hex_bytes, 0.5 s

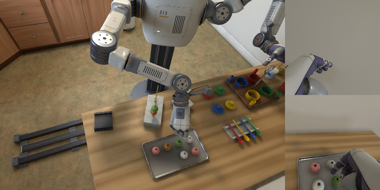R 225 679 301, 37 92 -11, -29 0 -96, 22, tips 15 21 124, 15 73 125, 6 43 74, -10 40 66, -21 39 59. L 585 460 500, -56 6 -83, -73 42 53, 96, tips 15 12 123, 21 -106 124, 4 -106 125, -13 -107 122, -28 -104 102. Base. Camera 755, 4 81 58, 100 -5 0

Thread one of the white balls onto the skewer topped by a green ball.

8067FA8D58097FD7F3C50800800800800800800800800800800800800800800800800800800800800800000800800800800800800800800800800800800800800800800800800
